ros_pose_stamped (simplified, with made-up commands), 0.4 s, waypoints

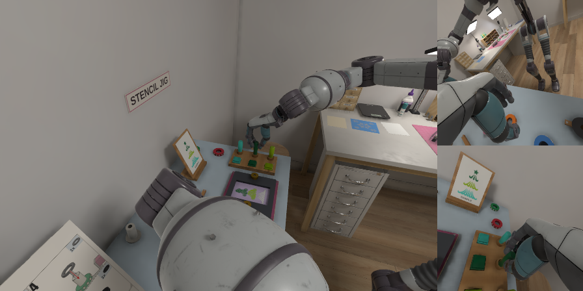R 651 -411 83, -1 -5 -100, 85 -52 2, 9, tips 21 43 152, 34 73 154, 9 71 154. L 709 113 121, 0 0 -100, 76 64 0, 51, tips 21 -23 153, 34 -93 155, 9 -94 154. Base. Camera 694 402 625, 13 -81 -57, -99 -16 1
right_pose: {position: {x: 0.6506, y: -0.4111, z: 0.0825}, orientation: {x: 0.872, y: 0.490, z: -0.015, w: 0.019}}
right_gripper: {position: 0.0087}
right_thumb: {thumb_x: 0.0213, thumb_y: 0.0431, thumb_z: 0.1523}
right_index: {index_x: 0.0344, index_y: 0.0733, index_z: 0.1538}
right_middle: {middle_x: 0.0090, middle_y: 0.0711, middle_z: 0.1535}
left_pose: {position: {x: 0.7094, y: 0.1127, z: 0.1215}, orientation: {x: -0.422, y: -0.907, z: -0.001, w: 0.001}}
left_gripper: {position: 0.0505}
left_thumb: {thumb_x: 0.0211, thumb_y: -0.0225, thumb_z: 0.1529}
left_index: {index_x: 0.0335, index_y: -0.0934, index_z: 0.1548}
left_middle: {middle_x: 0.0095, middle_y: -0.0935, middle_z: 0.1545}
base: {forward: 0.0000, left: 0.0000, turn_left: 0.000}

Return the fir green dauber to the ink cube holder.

right_pose: {position: {x: 0.6504, y: -0.4109, z: 0.0717}, orientation: {x: 0.872, y: 0.490, z: -0.015, w: 0.019}}
right_gripper: {position: 0.0000}
right_thumb: {thumb_x: 0.0251, thumb_y: 0.0631, thumb_z: 0.1452}
right_index: {index_x: 0.0308, index_y: 0.0564, index_z: 0.1468}
right_middle: {middle_x: 0.0088, middle_y: 0.0666, middle_z: 0.1516}
left_pose: {position: {x: 0.7093, y: 0.1129, z: 0.1216}, orientation: {x: -0.422, y: -0.907, z: -0.001, w: 0.001}}
left_gripper: {position: 0.0504}
left_thumb: {thumb_x: 0.0210, thumb_y: -0.0227, thumb_z: 0.1529}
left_middle: {middle_x: 0.0095, middle_y: -0.0936, middle_z: 0.1544}
base: {forward: 0.0001, left: 0.0000, turn_left: 0.000}
